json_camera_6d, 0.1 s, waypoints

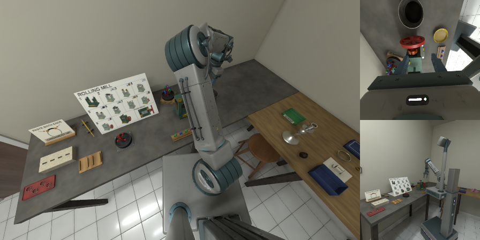R 169 -228 739, -15 58 80, 44 76 -47, 60. Base. Camera 1565, 0 -53 -85
{"arm": {"position": [0.169, -0.228, 0.739], "rotation": [0.885, -0.277, 0.373, 0.439, 0.763, -0.474], "gripper": 0.060}, "base": [0.000, 0.000, 0.000]}

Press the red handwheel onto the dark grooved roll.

{"done": true}
